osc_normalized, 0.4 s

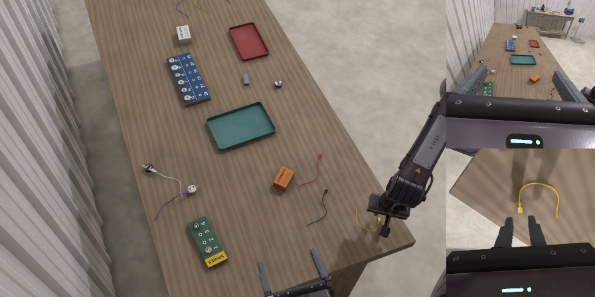R 349 -135 45, 11 -24 -96, 91 41 0, 24. L 423 288 369, 79 -59 -19, -59 -81 3, 110. Base. Camera 247 644 1380, 40 -40 -82, -76 -65 -4

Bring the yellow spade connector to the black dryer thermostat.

[0.002, -0.008, -0.158, 0.012, 0.002, -0.015, 0.56, 0.002, 0.000, -0.001, 0.000, 0.000, 0.000, -1.00, 0.000, 0.000, 0.000]
